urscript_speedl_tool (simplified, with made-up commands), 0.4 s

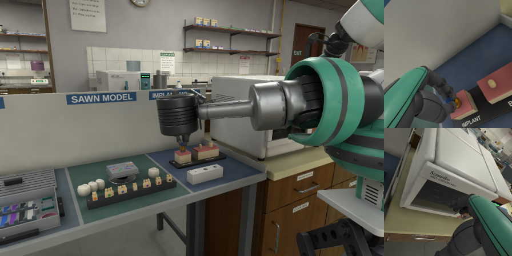R 456 78 932, 0 100 0, -14 0 99, 96, tips 15 -12 123, 21 106 124, 4 106 125, -13 107 122, -28 104 102. L -29 315 1000, 1 100 -1, 57 -2 -82, 4, tips 16 -37 124, 24 -52 125, 6 -59 125, -10 -43 56, -22 -42 51. Base. Camera 411, 0 24 97, 100 -2 0

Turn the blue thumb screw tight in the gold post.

right: speedl(in_tool([0.000, 0.000, 0.000, 0.00, 0.00, 0.00]), a=5)
right: rq_move(0)
right: set_thumb([0.000, 0.000, 0.000])
right: set_index([0.000, 0.000, 0.000])
right: set_middle([0.000, 0.000, 0.000])
right: set_ring([0.000, 0.000, 0.000])
right: set_little([0.000, 0.000, 0.000])
left: speedl(in_tool([0.000, 0.003, 0.000, 0.00, -0.01, 1.69]), a=5)
left: rq_move(255)
left: set_thumb([0.000, 0.000, 0.000])
left: set_index([0.000, 0.000, 0.000])
left: set_middle([0.000, 0.000, 0.000])
left: set_ring([0.000, 0.000, 0.000])
left: set_little([0.000, 0.000, 0.000])
set_base([0.000, 0.000, 0.000])
